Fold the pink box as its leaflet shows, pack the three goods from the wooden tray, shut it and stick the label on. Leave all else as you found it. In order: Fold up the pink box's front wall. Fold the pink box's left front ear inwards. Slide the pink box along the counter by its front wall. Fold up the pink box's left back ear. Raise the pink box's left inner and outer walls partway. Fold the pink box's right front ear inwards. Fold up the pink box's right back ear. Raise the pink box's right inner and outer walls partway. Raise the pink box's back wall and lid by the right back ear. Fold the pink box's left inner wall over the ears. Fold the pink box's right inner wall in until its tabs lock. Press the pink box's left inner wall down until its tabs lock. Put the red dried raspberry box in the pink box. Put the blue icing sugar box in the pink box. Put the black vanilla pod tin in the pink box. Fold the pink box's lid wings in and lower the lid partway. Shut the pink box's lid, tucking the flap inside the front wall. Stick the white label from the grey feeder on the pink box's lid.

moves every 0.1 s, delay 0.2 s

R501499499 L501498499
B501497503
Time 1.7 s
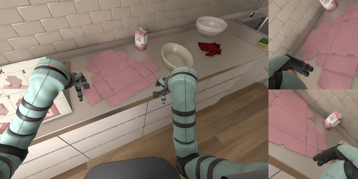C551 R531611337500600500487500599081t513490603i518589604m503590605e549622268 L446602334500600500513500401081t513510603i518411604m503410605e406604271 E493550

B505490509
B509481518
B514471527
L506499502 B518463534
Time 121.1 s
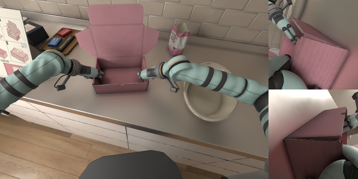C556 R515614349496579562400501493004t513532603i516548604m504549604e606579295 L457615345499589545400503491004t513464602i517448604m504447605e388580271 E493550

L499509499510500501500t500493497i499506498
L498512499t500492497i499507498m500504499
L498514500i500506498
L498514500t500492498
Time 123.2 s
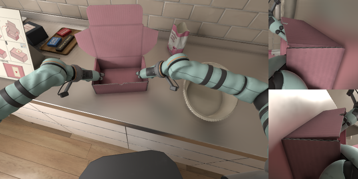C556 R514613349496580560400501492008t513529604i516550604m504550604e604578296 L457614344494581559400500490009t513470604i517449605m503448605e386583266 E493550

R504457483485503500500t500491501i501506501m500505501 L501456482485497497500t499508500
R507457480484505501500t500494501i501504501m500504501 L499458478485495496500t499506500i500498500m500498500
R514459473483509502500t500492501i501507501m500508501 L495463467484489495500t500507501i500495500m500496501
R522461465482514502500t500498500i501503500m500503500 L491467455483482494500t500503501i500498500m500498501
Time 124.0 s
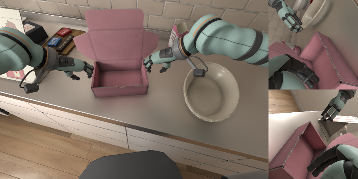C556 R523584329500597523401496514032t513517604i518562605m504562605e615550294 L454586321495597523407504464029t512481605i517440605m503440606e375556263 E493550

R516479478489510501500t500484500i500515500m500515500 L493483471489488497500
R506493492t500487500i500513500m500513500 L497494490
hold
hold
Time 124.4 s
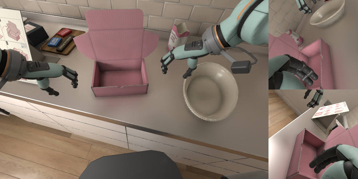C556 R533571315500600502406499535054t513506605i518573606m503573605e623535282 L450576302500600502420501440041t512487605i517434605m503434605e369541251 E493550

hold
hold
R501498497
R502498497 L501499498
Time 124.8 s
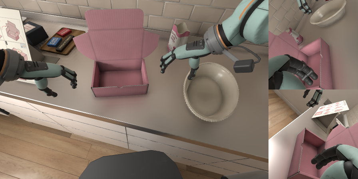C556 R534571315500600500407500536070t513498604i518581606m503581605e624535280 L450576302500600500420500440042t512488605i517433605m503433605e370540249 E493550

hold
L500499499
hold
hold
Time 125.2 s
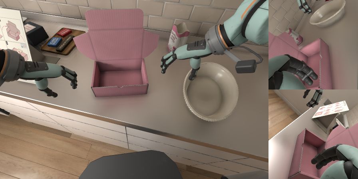C556 R534570314500600500407500536070t513498604i518581606m503581605e624535280 L450576302500600500420500440042t512488605i517433605m503433605e370540250 E493550

B501502500
B502509501
B505519503
L495500499500500499500 B508530504
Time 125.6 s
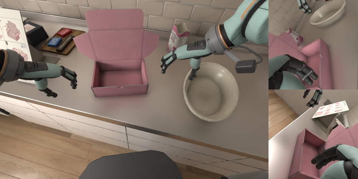C556 R534570314500600500407500536070t513498604i518581606m503581605e623535280 L450576301500600500420500440042t512488605i517433605m503433605e369540250 E493550

B510540505
B512548507
B514554508
B515559508
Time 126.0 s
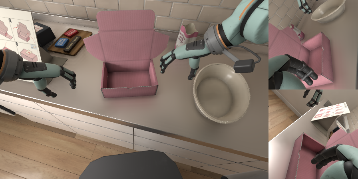C556 R533571315500600500407499536070t513498604i518581606m503581605e621535281 L449575302500600500420500440042t512488605i517433605m503433605e367540249 E493550

B516562508
B516563509
L500499499 B516562509
B515559508
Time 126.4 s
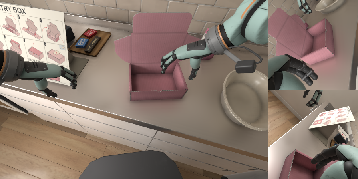C556 R534570314500600500407500536070t513498604i518581606m503581605e624535280 L450576301500600500420500440042t512488605i517433605m503433605e369540249 E493550

B514554507
B512547507
B510539506
B507530504
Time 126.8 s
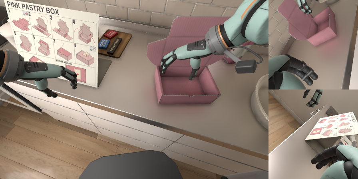C556 R535570314500600500407500536070t513498604i518581606m503581605e625535280 L450576301501600500420500440042t512488605i517433605m503433605e371540249 E493550

B505519502
B502508501
B502505501
B506510502
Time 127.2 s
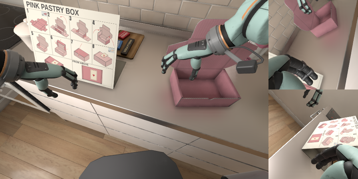C556 R535570314500600500407500536070t513498604i518581606m503581605e626534279 L451576301501600500420501440042t512488605i517433605m503433605e372540249 E493550

B511518503
B516527504
B520535505
B524542506
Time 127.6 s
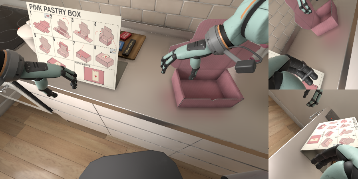C556 R534571315499600501407499536070t513498604i518581606m503581605e621535282 L449575302499600500420500440042t512488605i517433605m503433605e366540250 E493550

L498499499 B527547507
B530551508
B531554508
B532557508
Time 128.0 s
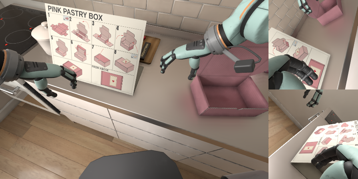C556 R534570315500600500407500536070t513498604i518581606m503581605e624535281 L450576302500600500420500440042t512488605i517433605m503433605e369540249 E493550

B533558509
B533558509
B532556508
B530552508
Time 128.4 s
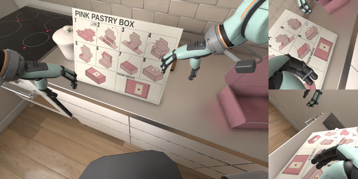C556 R534571315500600500407500536070t513498604i518581606m503581605e623535280 L450576301500600500420500440042t512488605i517433605m503433605e369540249 E493550

B528548507
B525542506
B521536506
B516529505
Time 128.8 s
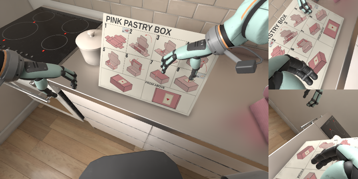C556 R535570314500600500407500536070t513498604i518581606m503581605e625534280 L450576301501600500420500440042t512488605i517433605m503433605e371540249 E493550

R503499498 B512522503
B508513502
hold
hold
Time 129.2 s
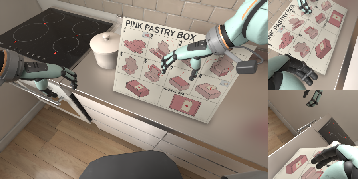C556 R535570314500600500407500536070t513498604i518581606m503581605e625534279 L451576301501600500420500440042t512488605i517433605m503433605e371540249 E493550

hold
hold
hold
hold
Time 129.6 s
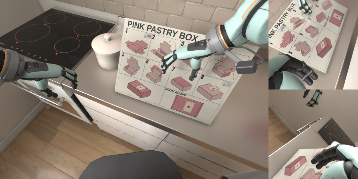C556 R534571314500600500407500536070t513498604i518581606m503581605e623534280 L450575301500600500420500440042t512488605i517433605m503433605e369540249 E493550

E490498
E466495
E433489
E402484
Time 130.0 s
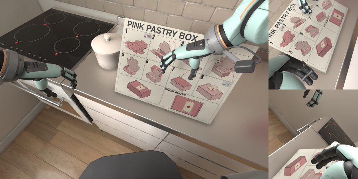C556 R534571315500600500406500535070t513498604i518581606m503581605e624535281 L450576301500600500421500439042t512488605i517433605m503433605e370540248 E492550

E381481
E375480
E385482
E410486
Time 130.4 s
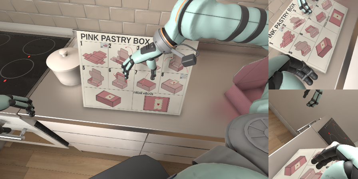C552 R502572320500600500400500499070t513498604i518581606m503581605e598536321 L428577277500600500448500415042t512488605i517433605m503433605e372541199 E471546

E445491
hold
hold
hold
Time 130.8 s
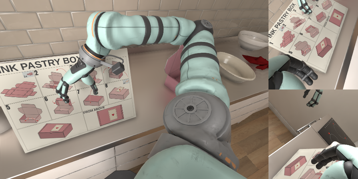C546 R465574312500600500410500457070t513498604i518581606m503581605e552538352 L416579242500600500488500401042t512488605i517433605m503433605e398543148 E447542

hold
hold
hold
R523500512
R544502524501501500500
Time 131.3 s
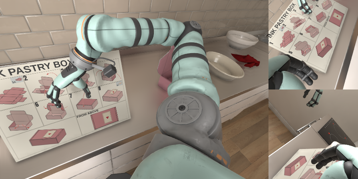C545 R462574310500600500411500454070t513498604i518581606m503581605e548538354 L416579239500600500491500400042t512488605i517433605m503433605e400543144 E445542

R553503527
R553503528e553446443
R551503528501501500500e540461445
R549503529e534482454
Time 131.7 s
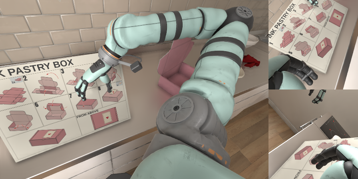C545 R480575320500600501411500455070t513498604i518581606m503581605e569524341 L416579239500600500491500400042t512488605i517433605m503433605e400543144 E445542

R550503530501501500500e532501463
R550502529e531514470
R547502525501501499500e526519477
R540504524502502499500e520520483
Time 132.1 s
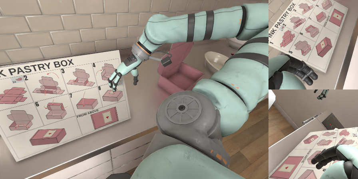C545 R502577334498600502410499457070t513498604i518581606m503581605e586514320 L415579239500600500491500400042t512488605i517433605m503433605e400544145 E445542

R529512535507508501500e511514491
R517520547512514502500e504508499
R503522550513515502500
R491520547512514502500
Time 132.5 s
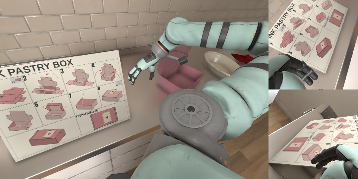C545 R516582349496600509406500465070t513498604i518581606m503581605e594522312 L415579239500600500491500400042t512488605i517433605m503433605e400544145 E445542

R479515542510511502500
R469511538508508502500
R461507535506505501500
R455505533
